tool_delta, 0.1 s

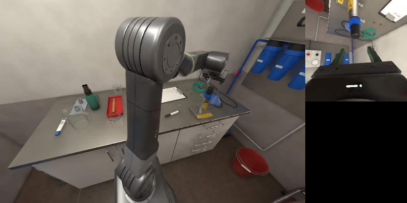R 375 299 563, 47 68 56, -77 0 64, 70. Base. Camera 610, 0 64 77, 100 0 0

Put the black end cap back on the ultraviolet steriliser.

done
